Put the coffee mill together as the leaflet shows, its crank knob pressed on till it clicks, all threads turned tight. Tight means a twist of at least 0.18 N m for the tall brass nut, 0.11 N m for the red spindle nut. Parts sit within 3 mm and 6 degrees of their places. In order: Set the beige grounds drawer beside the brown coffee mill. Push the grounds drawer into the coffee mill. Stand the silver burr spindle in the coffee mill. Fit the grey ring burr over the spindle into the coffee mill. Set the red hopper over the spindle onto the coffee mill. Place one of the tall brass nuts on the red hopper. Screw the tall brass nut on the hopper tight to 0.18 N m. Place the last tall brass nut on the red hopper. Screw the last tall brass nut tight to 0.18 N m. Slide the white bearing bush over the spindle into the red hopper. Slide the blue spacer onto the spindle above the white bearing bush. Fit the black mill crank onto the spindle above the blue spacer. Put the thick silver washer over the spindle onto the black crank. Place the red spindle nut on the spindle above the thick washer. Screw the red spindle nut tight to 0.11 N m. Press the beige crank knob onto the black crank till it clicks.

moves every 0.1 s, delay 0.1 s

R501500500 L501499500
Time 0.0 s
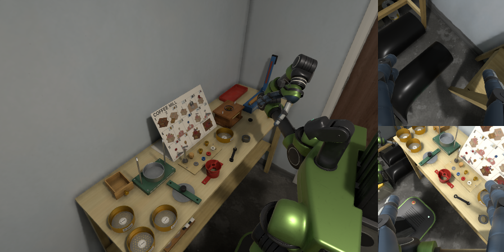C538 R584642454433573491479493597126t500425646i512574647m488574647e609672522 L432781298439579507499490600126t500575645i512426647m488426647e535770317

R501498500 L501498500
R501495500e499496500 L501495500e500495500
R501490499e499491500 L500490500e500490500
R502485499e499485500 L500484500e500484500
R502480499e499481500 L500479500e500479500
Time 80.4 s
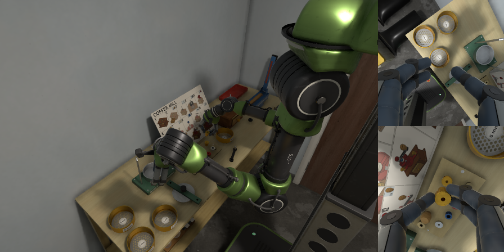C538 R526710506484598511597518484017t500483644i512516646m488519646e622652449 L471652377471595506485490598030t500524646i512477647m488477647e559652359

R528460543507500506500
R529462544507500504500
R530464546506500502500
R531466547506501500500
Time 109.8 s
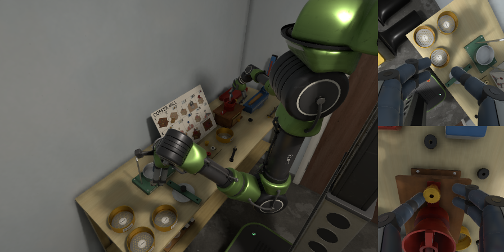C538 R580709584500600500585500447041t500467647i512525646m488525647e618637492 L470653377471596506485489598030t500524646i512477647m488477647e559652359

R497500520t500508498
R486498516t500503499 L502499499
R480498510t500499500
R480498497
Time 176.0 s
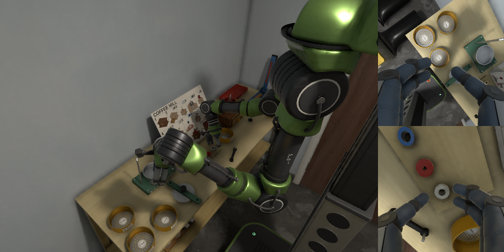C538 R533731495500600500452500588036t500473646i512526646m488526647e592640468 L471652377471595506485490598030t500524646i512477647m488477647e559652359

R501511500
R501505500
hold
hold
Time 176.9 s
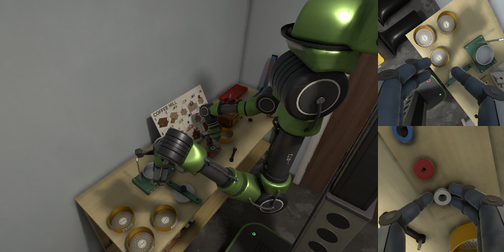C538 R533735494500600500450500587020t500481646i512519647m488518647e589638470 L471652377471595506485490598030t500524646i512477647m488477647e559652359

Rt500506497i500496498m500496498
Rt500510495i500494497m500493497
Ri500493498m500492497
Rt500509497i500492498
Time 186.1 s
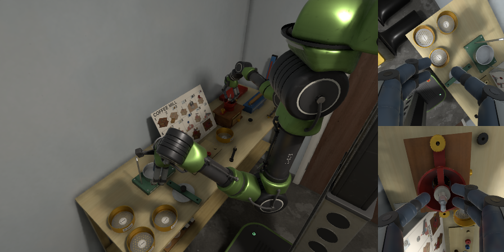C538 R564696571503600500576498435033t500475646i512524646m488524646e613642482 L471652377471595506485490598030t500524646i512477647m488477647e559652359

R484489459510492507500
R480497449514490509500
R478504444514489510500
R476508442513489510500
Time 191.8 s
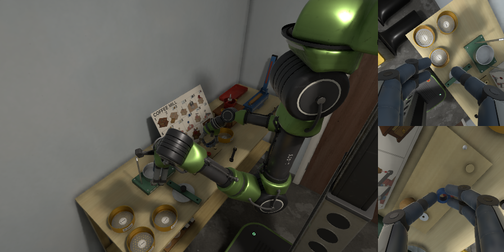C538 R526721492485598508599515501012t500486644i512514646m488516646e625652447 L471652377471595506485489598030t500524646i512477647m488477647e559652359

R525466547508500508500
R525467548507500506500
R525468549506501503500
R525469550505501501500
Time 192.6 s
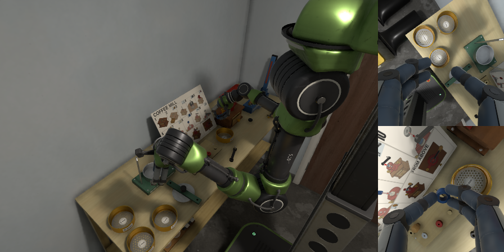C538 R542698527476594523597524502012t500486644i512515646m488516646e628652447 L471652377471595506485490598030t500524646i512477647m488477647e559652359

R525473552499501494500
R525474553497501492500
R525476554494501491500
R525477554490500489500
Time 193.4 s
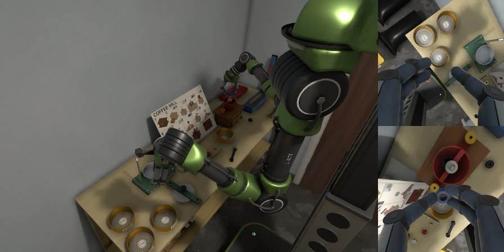C538 R560682564497600507600503500012t500486644i512515646m488516646e615643479 L471652377471595506485490598030t500524646i512477647m488477647e559652359

R511491520494500494500
R506494509
Rm500490496
hold
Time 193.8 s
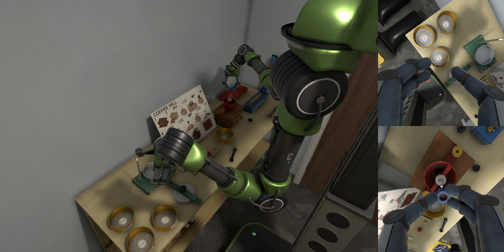C538 R564679571504600499600496500012t500486644i512515646m488516646e612636492 L471652378471595506485490598030t500524646i512477647m488477647e559652359

hold
hold
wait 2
R500500498
hold
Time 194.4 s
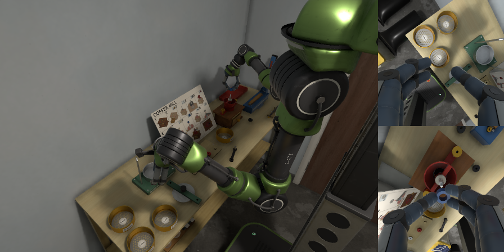C538 R564679571504600500600496500012t500486645i512515646m488515646e612636492 L471652377471595506485490598030t500524646i512477647m488477647e559652359

hold
R500499499
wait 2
R500508500
R501517500500501500500
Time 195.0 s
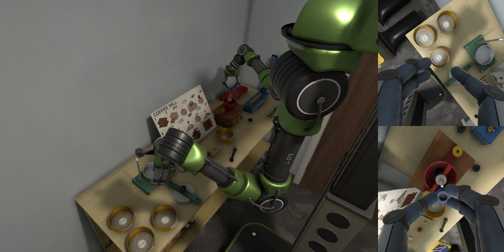C538 R564679571504600500600496500012t500486645i512515646m488515646e612636492 L471652377471595506485490598030t500524646i512477647m488477647e559652359

R501524500
R501526500
R500522500
R500517499
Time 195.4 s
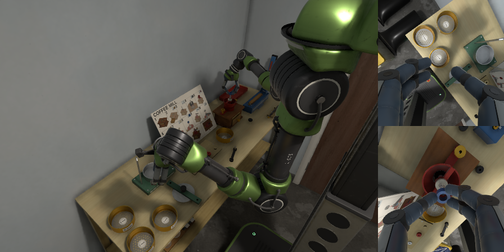C538 R564688571504600499600496499012t500486644i512515646m488515646e612636492 L471652377471595506485490598030t500524646i512477647m488477647e559652359

R500513499
R501512499
R501512499
R501511499
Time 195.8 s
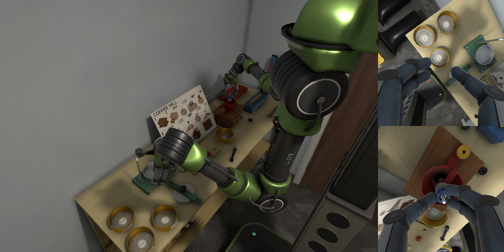C538 R564693571504600499600496499012t500486645i512515646m488515646e612636491 L471652377471595506485490598030t500524646i512477647m488477647e559652359

R500507499t500507498m500490496
hold
hold
hold
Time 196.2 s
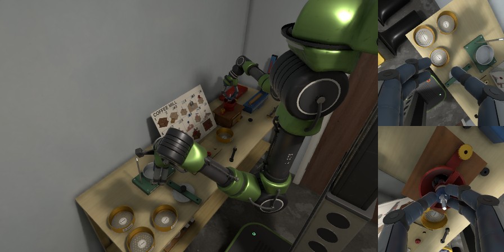C538 R564696571504600499600496499012t500486645i512514646m488515646e612637491 L471652377471595506485490598030t500524646i512477647m488477647e559652359

hold
R501499499500500499500t500504498i500497499m500495498
Rt500501500i500500501m500500501
Rt500499500i500502500m500502500
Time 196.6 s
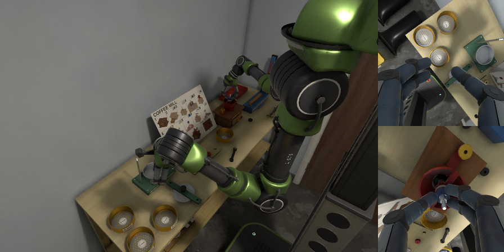C538 R564696571505600499600495499013t500485645i512514646m488515646e612637491 L471652377471595506485490598030t500524646i512477647m488477647e559652359

Rt500497500i500503500m500503500
Rt500496500i500504499m500503499
Rt500490500i500509500m500508500
Rm500508500
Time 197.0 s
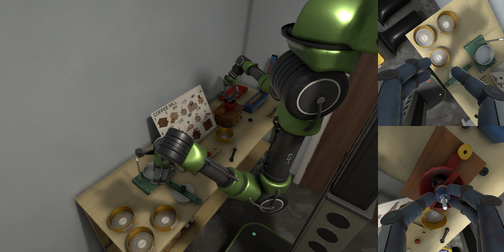C538 R564696571505600499600495499020t500482645i512518646m488519646e612636491 L471652377471595506485490598030t500524646i512477647m488477647e559652359

Ri500505501m500505501
hold
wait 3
R501493499
R501483499
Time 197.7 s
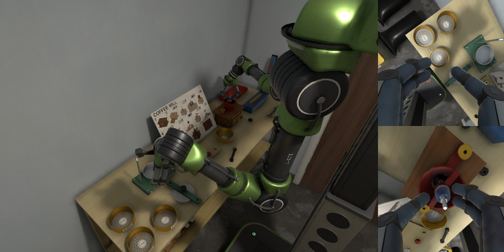C538 R564696571505600499600495499034t500474645i512525647m488525647e612636491 L471652377471595506485490598030t500524646i512477647m488477647e559652359

R500472494502500501500
R500464486504501503500
R500471471508502507500
R500488456511503510500
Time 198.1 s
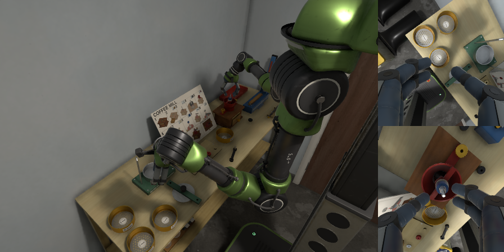C538 R564688570504600502600496499034t500474645i512525647m488525647e613638489 L471652378471595505485490598030t500524646i512477647m488477647e559652359

R499506444513503512500
R499515439514504512500
R499518438512504511500
R498520439509504510500
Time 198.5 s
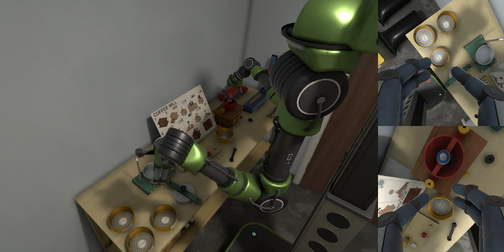C538 R563687553491598517599510495034t500474645i512525647m488525647e621649466 L471652377471595506485490598030t500524646i512477647m488477647e559652359

R498522440505504508500
R498525441501503506500
R499526443498503505500
R499527443496503504500
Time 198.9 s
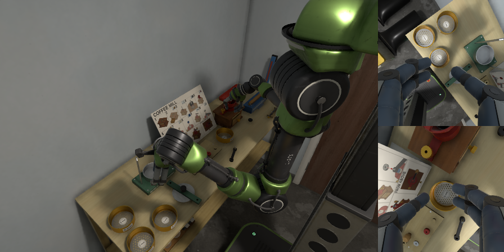C538 R561694532483595525598520492034t500474645i512525647m488525647e632652443 L471652377471595506485490598030t500524646i512477647m488477647e559652359

R498527444495503503500
R498528444494503501500
R497529445494503499500
R497530446493503497500
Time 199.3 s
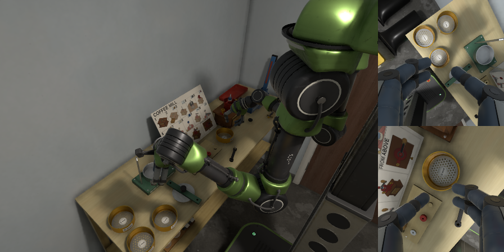C538 R560704512480596521597523487034t500474645i512525647m488525647e641651431 L471652377471595506485490598030t500524646i512477647m488477647e559652359

R497531447492503495500
R498532447490504492500
R497532449490504491500
R497532452490503490500
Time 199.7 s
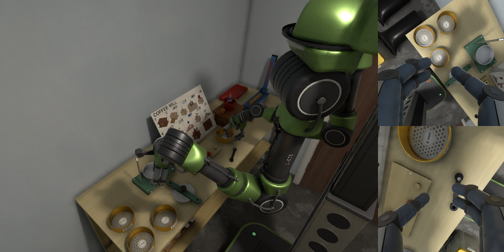C538 R559715493487598513597515481034t500474645i512525647m488525647e649650429 L471652377471595506485490598030t500524646i512477647m488477647e559652359

R497527459491503492500
R498520469493502493500
R499512480495501496500
R500506490
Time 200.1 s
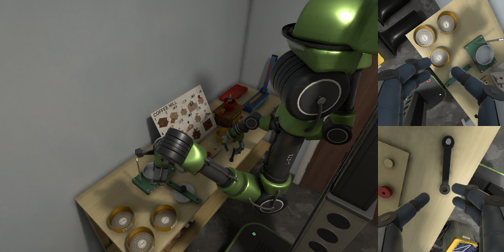C538 R557725478498600502597502476034t500474645i512525647m488525647e650650434 L471652377471595506485490598030t500524646i512477647m488477647e559652359

R501502496
hold
hold
hold
hold
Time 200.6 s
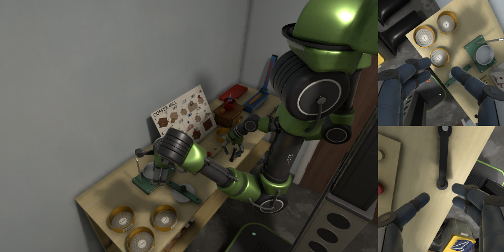C538 R557727475500600500597500476034t500474645i512525647m488525647e650650434 L471652377471595506485490598030t500524646i512477647m488477647e559652359

hold
R501499500
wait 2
R502506501500501500500
R502514501
R502521501
R501524501
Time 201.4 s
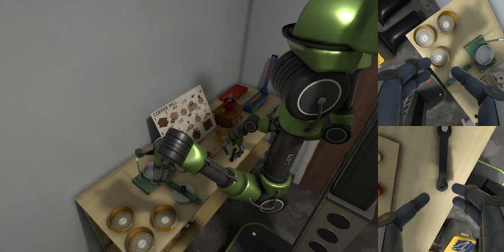C538 R558729476500600500597500475034t500474645i512525647m488525647e649650434 L471652377471595506485490598030t500524646i512477647m488477647e559652359

R501522501
R501517500
R501510500
hold
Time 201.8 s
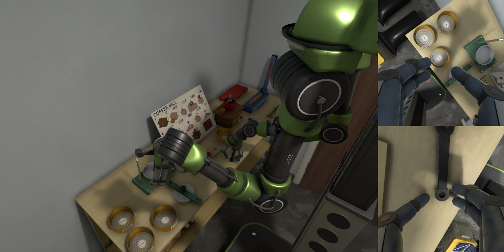C538 R558737476500600500597500475034t500474645i512525647m488525647e647651435 L471652377471595506485490598030t500524646i512477647m488477647e559652359

hold
hold
Ri500501500
Rt500504500i500496500m500495500
Rt500511500i500488500m500488500
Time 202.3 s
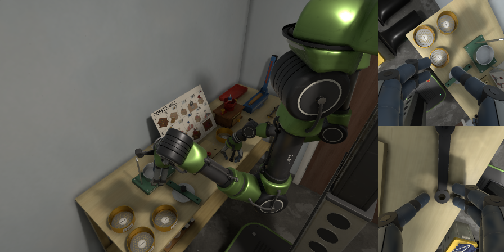C538 R558738476500600500597500475034t500474645i512525647m488525647e647651436 L471652377471595506485490598030t500524646i512477647m488477647e559652359

Rt500511500i500488500m500488500
Rt500502499i500498499m500498499
Rt500506498i500495498m500495498
Rt500513494i500490496m500491496
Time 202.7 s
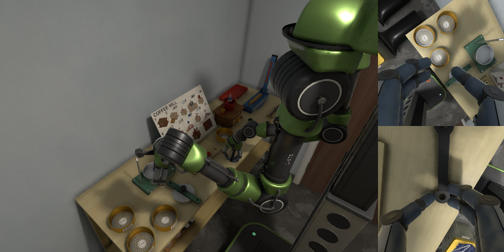C538 R558738476500600500597500475018t500482646i512517647m488517647e647651436 L471652377471595506485490598030t500524646i512477647m488477647e559652359

R501498500t500517494i500487496m500488496
R501490506500501500500t500510496i500491497m500493497
R502480514500502500500i500491497m500492498
R502470528500503500500t500508497
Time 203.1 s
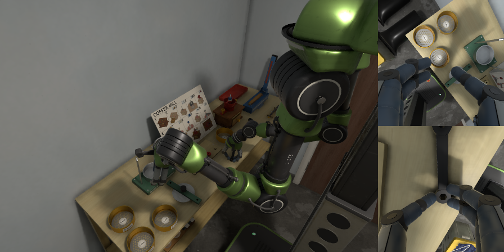C538 R558737476500600500597500475015t500484644i512517646m488516646e647651435 L471652377471595506485490598030t500524646i512477647m488477647e559652359

R503464539500504500500
R503461547500505500500m500491497
R504460550500506500500t500507498i500493498m500494498
R504461552501506500500t500507498i500494499m500494498
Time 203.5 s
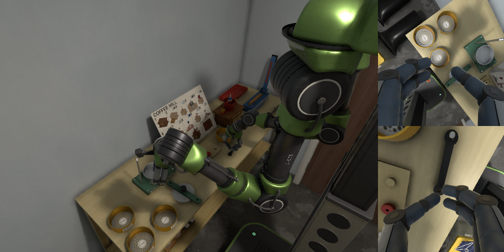C538 R558725489500600499596500471001t500491642i512509644m488509644e644651434 L471652377471595506485490598030t500524646i512477647m488477647e559652359

R504461553501506499500t500494504i500504503m500504503
R504465550501505499500t500495503i500504502m500503502
R503477533t500492504i500506503m500506503
R502489515
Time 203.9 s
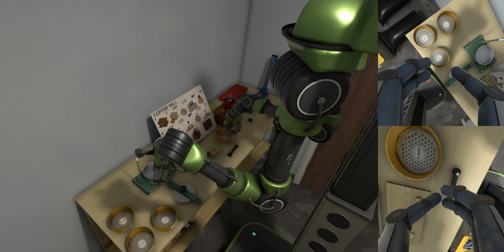C538 R560712507500600500593500464001t500490643i512509645m488509645e636652439 L471652377471595506485490598030t500524646i512477647m488477647e559652359

Ri500502501
R501499500500500500500
hold
hold
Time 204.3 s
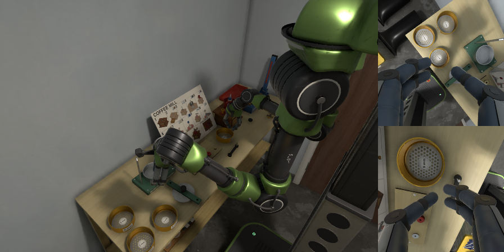C538 R560709511500600500593500463008t500487645i512512646m488512647e634652440 L471652377471595506485490598030t500524646i512477647m488477647e559652359

R504507493502503504500t500496500i500504500m500504500
R509515485505505509500t500488500i500512500m500512500
R519521473507506513500t500488500i500512500m500512500
R527521466508506516500
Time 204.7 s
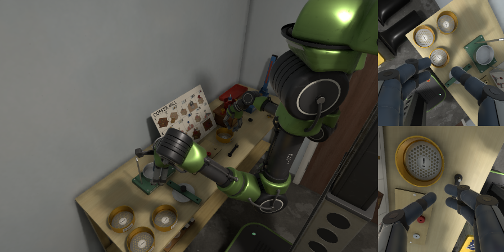C538 R561712509496600502592504460016t500482645i512516646m488516647e637652437 L470652377471596506485490598030t500524646i512477647m488477647e559652359

R531520462508506518500
R530518462507507519500i500502500m500502500
R524517467507509519500
R517517474506512517500
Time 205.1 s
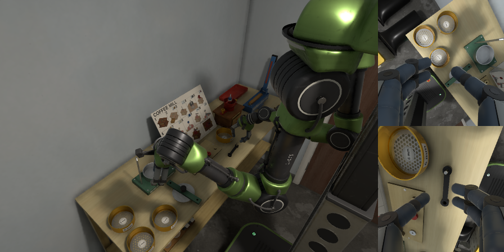C538 R569719497476596512585527456033t500474645i512524646m488524647e652647419 L471652377471595506485490598030t500524646i512477647m488477647e559652359

R512518483504515513500
R509517491503517509500
R505512498501516505500
R504508499500512501500
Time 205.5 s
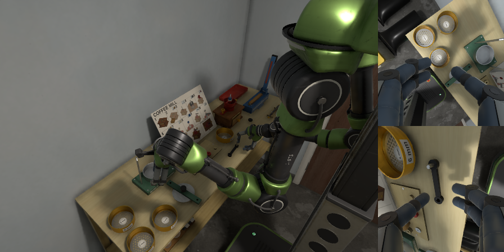C538 R574725490463590523571544445034t500474645i512525647m488525647e662642414 L471652377471595506485490598030t500524646i512477647m488477647e559652359

R503507498498509498500e507501513 Le500500500
R502506497497508497500
R501506497496508497500
R496500495494510495500
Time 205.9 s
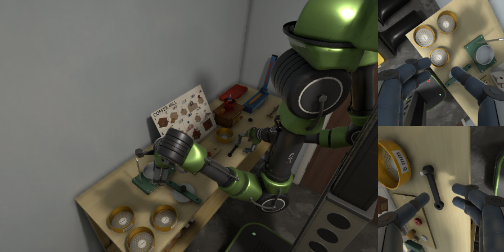C538 R575728490466590528563544436034t500474645i512525647m488525647e665642418 L471653377471596506485490598030t500524646i512477647m488477647e559652359

R490498493492511492500
R482495491488510489500
R477495489486509487500
R470496491485507486500
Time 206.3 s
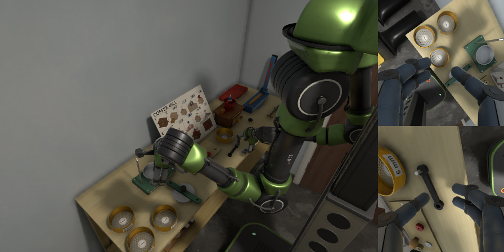C538 R572728488477595523557532424034t500474645i512525647m488525647e665645426 L471652377471595506485490598030t500524646i512477647m488477647e559652359

R466498494485506486500
R467499498486505487500
R472499500488504489500
R482499500492502493500
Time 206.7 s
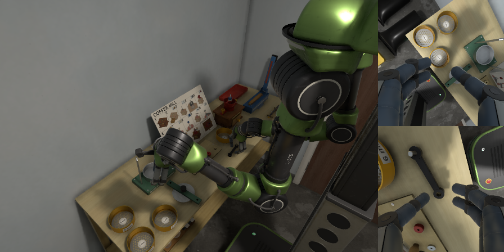C538 R561727486494600507554509416034t500474645i512525647m488525647e651650435 L471652377471595506485490598030t500524646i512477647m488477647e559652359

hold
hold
hold
hold
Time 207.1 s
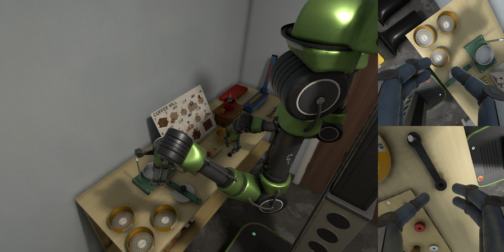C538 R557727485500600500553499415034t500474645i512525647m488525647e643651438 L471652377471595506485490598030t500524646i512477647m488477647e559652359

R500506501
R500513502
R500521502501499501500
R500524501
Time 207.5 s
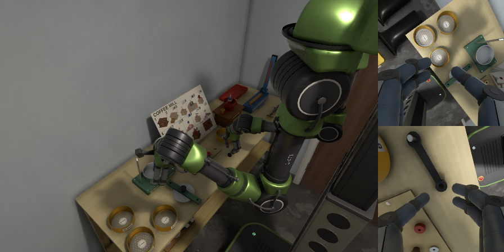C538 R557729486500600500553500415034t500474645i512525647m488525647e643651438 L471652377471595506485490598030t500524646i512477647m488477647e559652359

R501522500
R501517500
R501510500
hold
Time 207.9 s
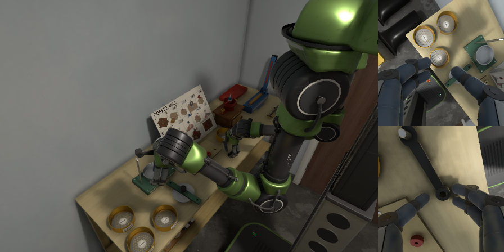C538 R557737486500600500553501415034t500474645i512525647m488525647e641652439 L471652377471595506485490598030t500524646i512477647m488477647e559652359

hold
hold
Rt500508500i500492500m500492500
Rt500512500i500488500m500488500
Rt500512500i500488500m500488500
